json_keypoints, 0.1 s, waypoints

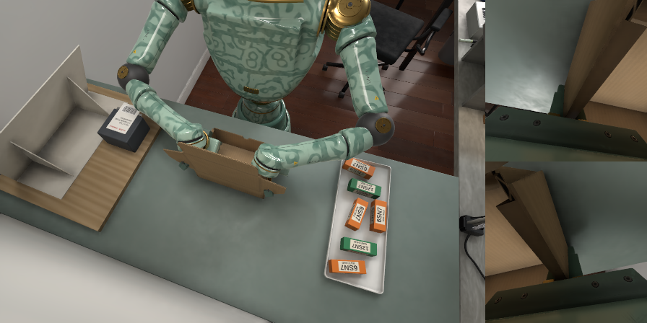R 397 -68 25, -38 0 -93, -3 -100 2, 9. L 397 162 25, -38 2 -92, -2 -100 -1, 9. Base. Camera 765 210 820, -40 -17 -90, -33 94 -4
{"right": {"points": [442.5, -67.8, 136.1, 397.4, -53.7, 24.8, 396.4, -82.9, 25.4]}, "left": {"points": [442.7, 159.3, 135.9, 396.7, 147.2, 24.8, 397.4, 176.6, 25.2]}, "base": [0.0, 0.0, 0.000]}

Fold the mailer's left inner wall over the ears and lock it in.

{"right": {"points": [445.9, -66.1, 128.3, 396.3, -47.8, 18.6, 394.3, -89.7, 20.6]}, "left": {"points": [447.1, 157.9, 124.9, 395.0, 140.2, 15.8, 395.8, 186.6, 17.7]}}
